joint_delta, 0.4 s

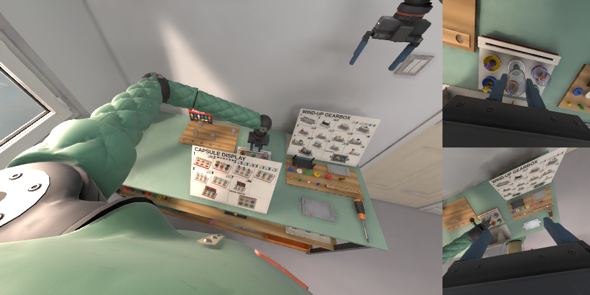R joints 105 44 -93 91 -80 97 -133, 851 -255 594, 0 0 -100, 0 -100 0, 110. L joints 76 30 -106 98 73 -70 83, 720 44 108, 0 0 -100, 16 -99 0, 38. Torso joints 866. Base. Head 22 52. Camera 137 26 838, 56 23 -79, 37 -93 -1

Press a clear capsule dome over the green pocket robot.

L490496499489493507497498
